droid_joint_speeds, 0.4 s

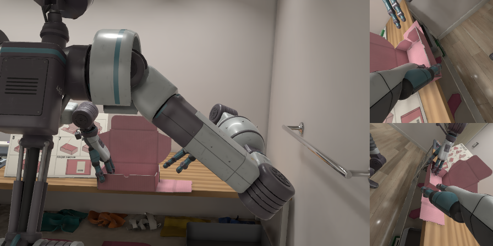R joints 5 50 22 125 79 -84 -56, 461 -420 888, 13 -13 -98, 33 94 -8, 58, tips 89 108 107, 47 181 115, 8 191 124. L joints 94 35 -95 128 48 -82 14, 498 20 858, 19 49 -85, -27 86 44, 29, tips 89 -108 107, 43 -152 141, 8 -162 148. Torso joints 475. Base. Camera -931 -379 1329, 98 1 -17, 2 -100 3

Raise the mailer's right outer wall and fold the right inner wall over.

[-0.32, -0.35, 0.44, -0.12, 0.26, 0.11, -0.28, 0.64, 0.000, 0.000, 0.000, -0.006, -0.037, 0.039, 0.000, -0.038, 0.042, 0.00, 0.00, 0.00, 0.00, 0.00, 0.00, 0.00, 0.76, 0.000, 0.000, 0.000, 0.000, 0.000, 0.000, 0.000, 0.000, 0.000, 0.000, 0.000, 0.000, 0.000]
